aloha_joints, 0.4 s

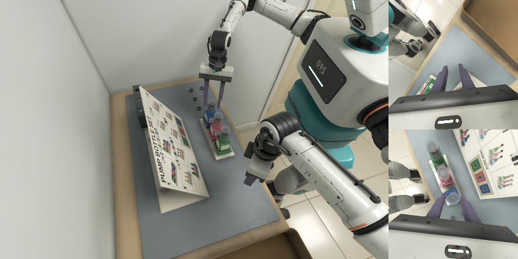R joints 105 42 -106 109 101 -66 -11, 451 -107 160, 7 26 -96, 96 -26 0, 49. L joints 105 61 -98 126 98 -90 -144, 359 240 177, 0 0 -100, 49 87 0, 35. Torso joints 372. Base. Camera 541 467 754, -1 -59 -81, -100 3 -1
[1.825, 1.064, -1.716, 2.206, 1.714, -1.562, -2.519, 0.27, 1.826, 0.730, -1.844, 1.896, 1.769, -1.149, -0.191, 0.38, 0.372, 0.000, 0.000, 0.000]

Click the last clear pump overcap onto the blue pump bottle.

[1.824, 1.064, -1.716, 2.206, 1.713, -1.561, -2.519, 0.27, 1.920, 0.694, -1.765, 1.832, 1.881, -1.314, -0.210, 0.55, 0.372, 0.000, 0.000, 0.000]
